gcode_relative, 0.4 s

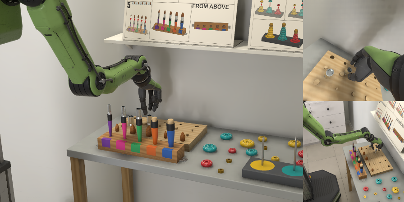R 621 -198 89, -1 0 -100, 99 -11 -1, 30, tips 15 24 124, 24 69 125, 6 69 125, -10 40 66. Base. Camera -969 -985 707, 85 42 -31, 43 -90 -3

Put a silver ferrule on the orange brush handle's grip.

G91 G1 X4.4 Y0.8 Z-6.8 A-0.2 B0.0 C0.5 S30.1
